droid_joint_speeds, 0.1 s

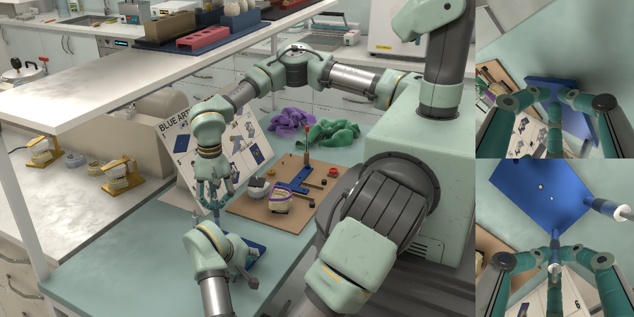R joints 100 7 -111 83 -102 86 -147, 517 14 110, 0 0 -100, 97 24 0, 10, tips 0 -13 145, 11 6 145, -11 7 145. L joints 19 35 -26 125 -142 101 118, 385 96 34, 11 -66 -74, -11 74 -67, 11, tips 0 13 146, 12 -7 146, -12 -6 147. Torso joints 447. Base. Camera -81 758 763, 50 -72 -48, -84 -54 -6

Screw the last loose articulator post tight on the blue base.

[-0.11, 0.06, 0.18, 0.02, -0.21, 0.14, 1.99, 1.00, 0.000, 0.000, 0.000, 0.000, 0.000, 0.000, 0.000, 0.000, 0.000, 0.00, 0.00, 0.00, 0.00, 0.00, 0.00, 0.00, 0.85, 0.000, 0.000, 0.000, 0.000, 0.000, 0.000, 0.000, 0.000, 0.000, 0.000, 0.000, 0.000, 0.00]
